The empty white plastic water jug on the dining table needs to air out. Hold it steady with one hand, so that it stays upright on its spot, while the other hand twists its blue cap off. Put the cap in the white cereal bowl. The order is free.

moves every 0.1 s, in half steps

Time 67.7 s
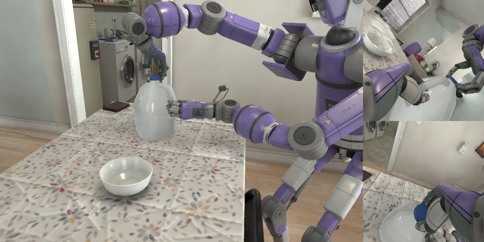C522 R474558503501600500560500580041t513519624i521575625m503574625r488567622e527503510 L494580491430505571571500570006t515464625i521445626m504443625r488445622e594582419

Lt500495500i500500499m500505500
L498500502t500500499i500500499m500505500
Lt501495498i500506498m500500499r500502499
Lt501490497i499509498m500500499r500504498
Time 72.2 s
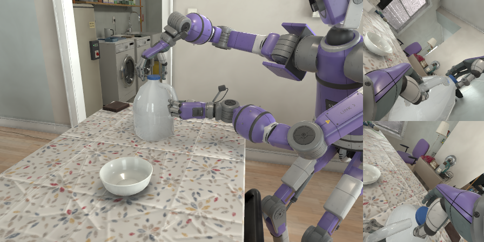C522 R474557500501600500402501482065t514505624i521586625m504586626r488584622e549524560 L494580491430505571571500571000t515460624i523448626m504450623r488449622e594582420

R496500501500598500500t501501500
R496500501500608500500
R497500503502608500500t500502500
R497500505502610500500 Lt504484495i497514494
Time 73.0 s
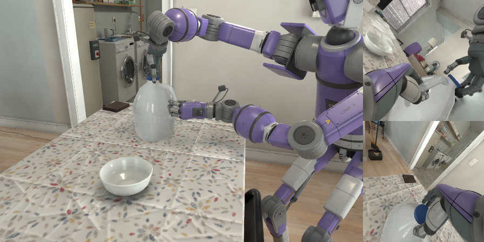C522 R474558502501600500483501599063t515508624i521586625m504586626r488586622e531513533 L494580491430505571571500571000t515461624i521448626m504450623r488450622e594582420

R501498504500606500500e483440407
R501496504500598502500e486454411
R501496504502580502500e491474424
R502498502500558500500e494488446
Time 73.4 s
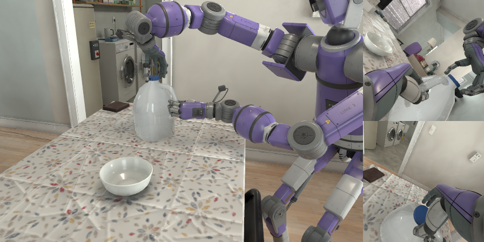C522 R474557503500600500548500588063t515508624i521586625m504586626r488586622e528503515 L494580491430505571571500571000t515461624i521448626m504450623r488450622e594582420

R500498500500534500500
R500500502500516500500e498498484
Lr500499500
R500500500500500500500
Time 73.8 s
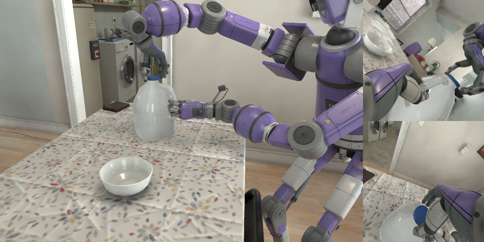C522 R474557503500600500557500582063t515508624i521586625m504586626r488586622e527503510 L494580491430505571571500571000t515461624i521448626m504450623r488449622e594582420

hold
hold
Rt500503500i500497500m500497500r500497500
R502502502t500509500i500492500m500491500r500492500
R502502502500498500500t500502500i500496500m500495500r500494500
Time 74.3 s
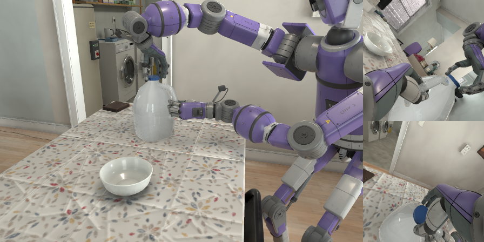C522 R474557503500600500557500582054t515512624i521581625m504581626r488581622e527503510 L494580491430505571571500571000t515461624i521448626m504450623r488449622e594582420

Rt500510500i500495500r500495500
R500498500500498500500t501522496i499489498m500495498r500495500
R500500500500496500500t503535492i499481497m501490498
Rt503532490i499481496
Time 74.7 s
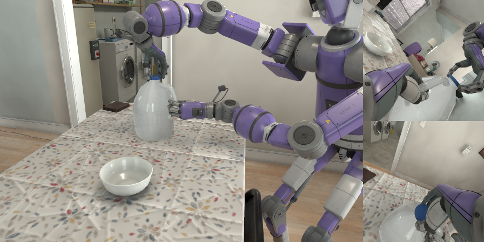C522 R474557503500600500555500583042t515521624i521578625m504578625r488576622e527502511 L494580491430505571571500570000t514460624i521448626m504450623r488448622e594582420

R500500500500498500500t503530491i500479496m501488498r500497500
R500500500500496500500t502527493i499480497r500496500
R500500500500494500500t502523494i499482497m500489498
R498502500500484500500t501520495i499486497m500492498e502504516
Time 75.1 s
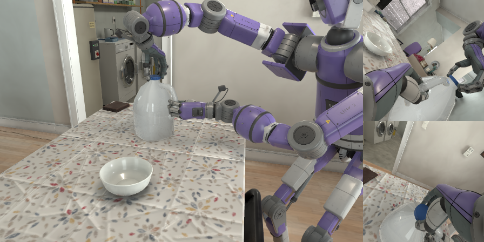C522 R474557503500600500552500585042t516520624i521577626m503577625r488572622e528502511 L494580491430505571571500570000t514460624i521448626m504450623r488448622e594582420

R498502500500470500500t500516497i499489498m500494499
R498502500500452500500t499512498i500492499m501495499e505504542
R498502498500434500500t499510498i500493499m501497499
R498502498498418500500t499510498i500494499e517510572
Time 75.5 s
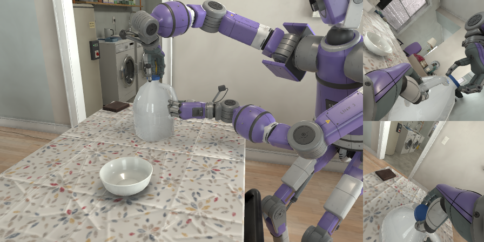C522 R474557502500600500514500599043t516518624i521576625m504577625r488572622e529502519 L493580491430505571571500571000t515461624i521448626m504450623r488449622e594582420

R500500498498404500500m501498500e519520584 Li499515494r499499501
R500500498500400500500t499513498i500494499m501497500e522536587
R499500496500400500500t500516497i500492499e526544584
R501502496498400500500t500517497i500491499m500495499e532552585
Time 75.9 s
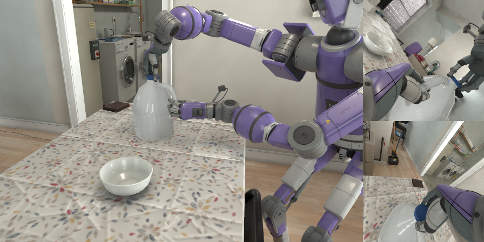C522 R474557501501600500445500583043t515519624i521577625m504577625r488572622e534509537 L493580491429505571571500571000t517462624i526449626m504450623r487449622e594582420

R501502496498402500500t500518497i499490499m500494499r500499500e537558582
R502500498500400500500t500517497
R502500498500400500500
R503500497498400498500t500515497
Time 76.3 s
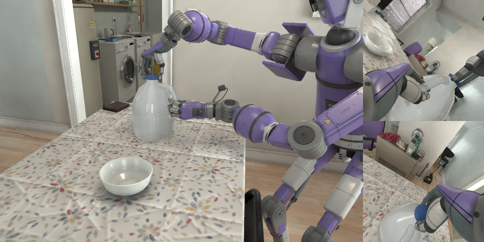C522 R474557501500600500403500524043t515519624i521577625m503577625r488571622e542519553 L493580491429506571571500571000t517462624i526449626m504450623r487449622e594582420

R504500499498400498500
R504502499498412500500t500513498i500491499m501495499
R504502499498424500500
R502500500500442498500
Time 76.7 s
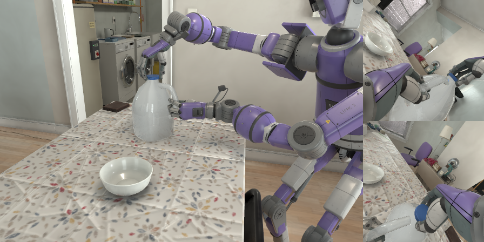C522 R475557501500600499407500464043t514519624i521577625m504577625r488571622e550525561 L494580491429506571571500571000t517462624i526449626m504450623r487449622e594582420

R502500500500456498500t501513498i499492499 Li493515493r500500501
R502496500500474500500t501512498
R502490500
R500488500m500496499
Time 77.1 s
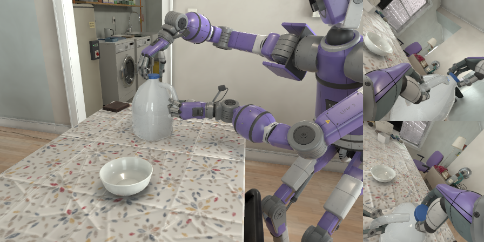C522 R475555500500600500413500450043t515518624i521577625m504577625r488571622e550525561 L494580491429505571571500571000t517462624i525450625m504450623r487449622e594582420

R500488500 Lr500501500
R500492500
hold
Li494513494r501502499
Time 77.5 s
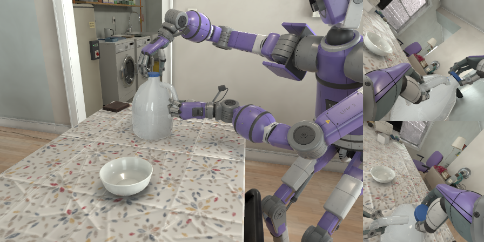C522 R475554500500600500413500450043t515519624i521577625m504577625r488571622e550525561 L494580491430505571571500571000t516462624i525450625m504450623r487449623e594582420

hold
R500498500 Lt502487496i496511496
R501484496 Lt502496499i502505499r500500501
R502466489 L502500498t502501500i505501499m500499500r499498501
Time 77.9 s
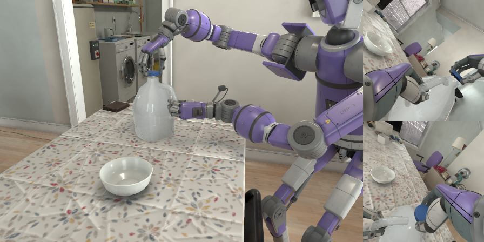C522 R475552500500600500413500450043t515519624i521577625m504577625r488571622e550524560 L494580491430505571571500571000t515463625i523446627m504450623r488450622e594582420

R508448463 Lt502501500i504501499m500498500r499497501
R513438431 L502500498t501500500m500497500r499496500
R513446403500498500500 L502500498t500501499i501499499m500497500r500495500
R511462387 L502500498t500505500i500492500m500493501r500494500
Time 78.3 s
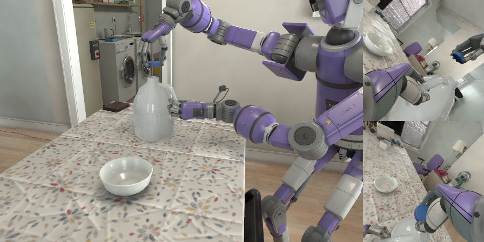C522 R477540484500600500414500450043t515519624i521577625m504577625r488571622e543518554 L494580490430505571571500571003t516465624i526447625m504447623r487447622e594582419

R507480377500498500500 L502500498t499512499i498484499m500487501r499483500
R500494377500498500500 L505500495t499516500i497481500m500486501r501483500
R496506376 L510500490t499516500i498482500m500485501r501484500
R492514377500498500500 L517498484t500509500i497489501m500487501r501489500
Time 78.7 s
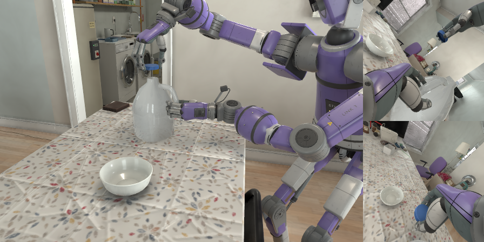C522 R477539461501600500414501449043t515519624i521577626m504577625r488571622e533511537 L495580489430505571571500571035t515480624i524429625m504432624r488430622e595583418

R486526378 L530498471r500493500e516512461
R483536383498498500500 L543496455500498500500e522516446
R478548384 L558492440500496500500i499500500e536522432
R473558391498498502500 L568490429500494500500
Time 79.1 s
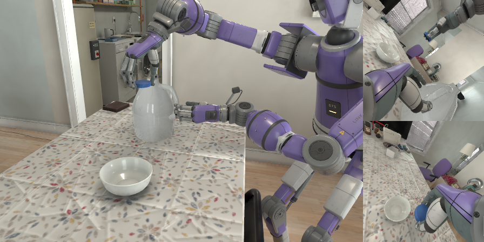C522 R473548432501600500415501447043t515519624i521577626m504577625r488571622e526510515 L506578478428505569569500572046t515484624i521423626m504423625r488423622e600587407

R472570404 L572486420500492500500e568536439
R470582415500498502500 L573482416500490502500e572532438
R471594427 L572476412500490502500e566518431
R470604439498498502500 L568470411500492502500
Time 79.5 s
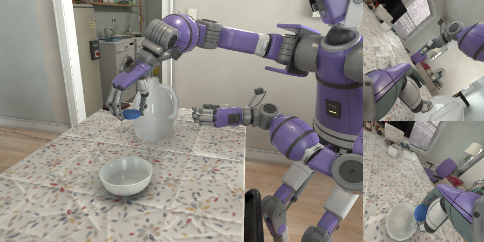C522 R467566414501600500416501446043t515519624i521577626m504577625r488571622e523516496 L521574459423505564564500577046t515484624i521423626m504423625r488423622e614593393

R472614457 L561466410500492500500e571510443
R477614472498498502500 L553464416500492500500
R484606485 L545466426500494500500
R489586496t502512498 L534472441500494502500
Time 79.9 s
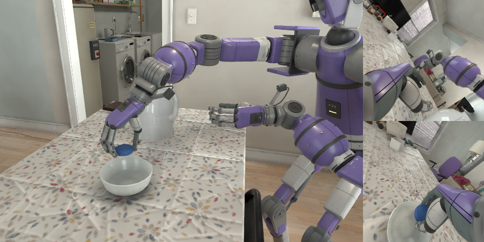C522 R464589408501600500416500445043t515519624i521577626m504577625r488571622e524529485 L532567442420506560560500580046t515484624i521423626m504423625r488423622e627593381

R492560502500500500500 L522480460e524488470
R497538503 L513488476e512488479
R498518500 L506494488500498500500e504494489
hold
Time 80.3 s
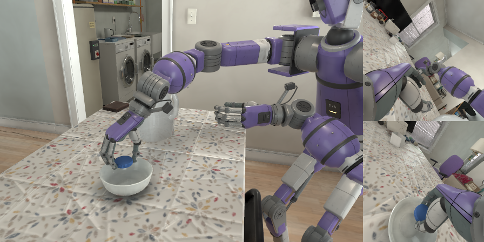C522 R463596408501600500416501445043t516518624i521577626m504577625r488571622e524534483 L534565438419505559559500581046t515484624i521423626m504423625r488423622e630591376

hold
R500500502 L500500500
Rt500513498i500492499
hold
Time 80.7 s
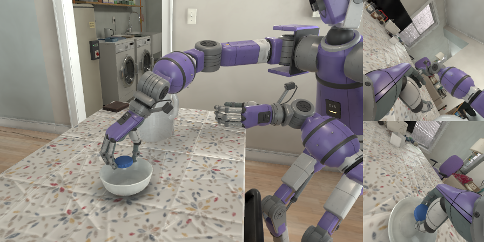C522 R463596409501600500416500445043t515518624i521577626m504577625r488571622e524534484 L534565438419505559559500581046t515484624i521423626m504423625r488423622e630591376

R500508500
R502520500
R506536499
R505544497
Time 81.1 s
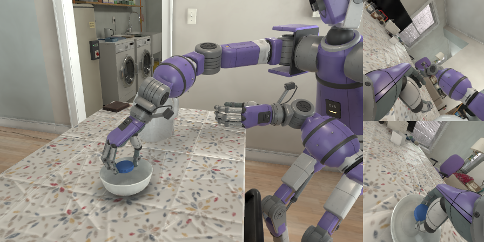C522 R464601408501600500416501445043t515519624i521577626m504577625r488571622e524536483 L534565438419505559559500581046t515484624i521423626m504423625r488423622e630591376

R505550497
R504550499
R502540500
R500530500
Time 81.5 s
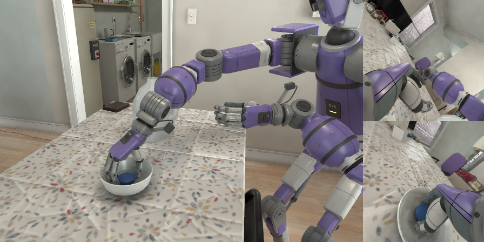C522 R464610408501600500416501445043t515519624i521577626m504577625r488571622e526541481 L534565438419505559559500581046t515484624i521423626m504423625r488423622e630591376

R500518498
R500510500
R500504500
hold
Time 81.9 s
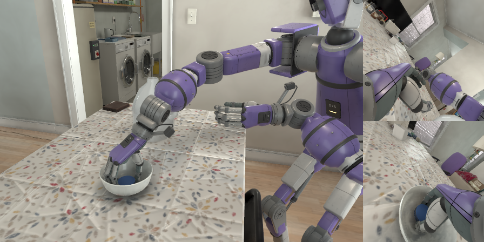C522 R464612408501600500416500445043t515519624i521577626m504577625r488571622e526543480 L534565438419505559559500581046t515484624i521423626m504423625r488423622e630591376

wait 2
R500498500t500506499i500496499m500498499
Rt499500500i500499500m500499500
R500496500t500499500i500501500m500501500r500501500
R500494500t500499500i500502500m500502500r500502500
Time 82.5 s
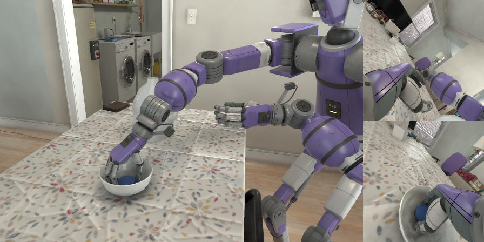C522 R464612408501600500416500445046t515517624i522577626m503578625r488571622e526542480 L534565438419505559559500581046t515484624i521423626m504423625r488423622e630591376

R500486500t500498500i500503500m500503500r500503500
R500476500t500497500i500503500m500503500r500504500
R500458500t500491500i500507500m500507500r500512500
R500442500t500493500m500505500r500513500
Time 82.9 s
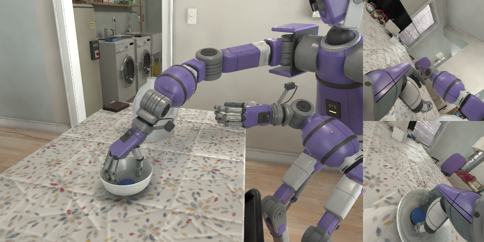C522 R464607408501600500416500445053t515513625i522582626m503582625r488576622e525539482 L534565438419505559559500581046t515484624i521423626m504423625r488423622e630591376

R499424506i499504500r500510500
R501412512
R502398526
R503390538
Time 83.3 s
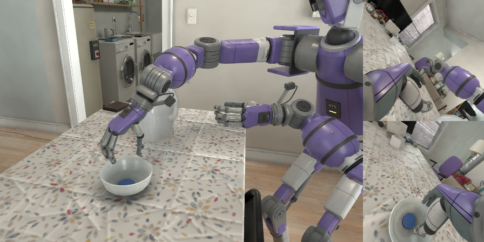C522 R464589411500600500416500445062t515509624i521586626m503585625r488586622e523530488 L534565438419505559559500581046t515484624i521423626m504423625r488423622e630591376

R504388552500508500500
R506398562500522500500m501500500e500436562
R506406572500548498500
R509408582502572498500
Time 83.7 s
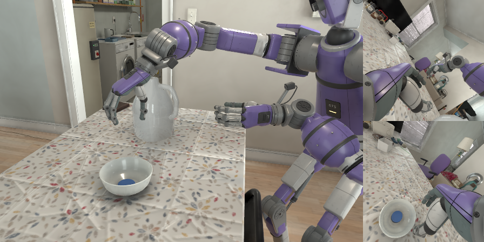C522 R465566424500600499408500461062t515508624i521586626m504585625r488586622e523517501 L534565438419505559559500581046t515484624i521423626m504423625r488423622e630591376

R508418590502584498500
R508426597502586500500
R508436607502588500500
R509444609502586500500
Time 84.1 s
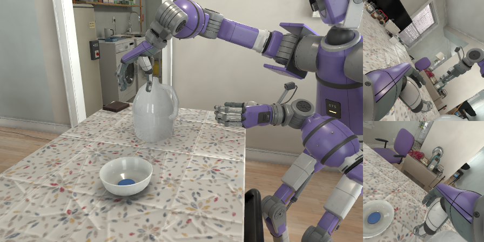C522 R468550444500600499402500521062t515508624i521586626m504585625r488586622e525507507 L534565438419505559559500581046t515484624i521423626m504423625r488423622e630591376

R509452613502588500500
R510460615502588498500
R511470621502588498500
R511482621502586498500e508488525
